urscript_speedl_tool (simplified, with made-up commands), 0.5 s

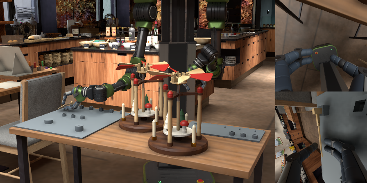R -415 506 2037, -75 61 26, 56 79 -25, 15, tips 0 -17 145, 12 15 146, -12 15 147. L 308 430 2022, -9 99 -14, -96 -4 29, 40, tips 0 29 129, 12 -28 131, -12 -28 130. Base. Camera 539, 0 21 98, 100 1 0

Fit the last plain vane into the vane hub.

right: speedl(in_tool([0.000, 0.000, 0.000, 0.00, 0.00, 0.00]), a=5)
right: rq_move(253)
right: set_thumb([0.000, 0.014, 0.000])
right: set_index([0.000, -0.012, 0.000])
right: set_middle([0.000, -0.017, 0.001])
left: speedl(in_tool([0.000, 0.000, 0.000, 0.00, 0.00, 0.00]), a=5)
left: rq_move(174)
left: set_thumb([0.000, 0.000, 0.000])
left: set_index([0.000, 0.000, 0.000])
left: set_middle([0.000, 0.000, 0.000])
set_base([0.000, 0.000, 0.000])
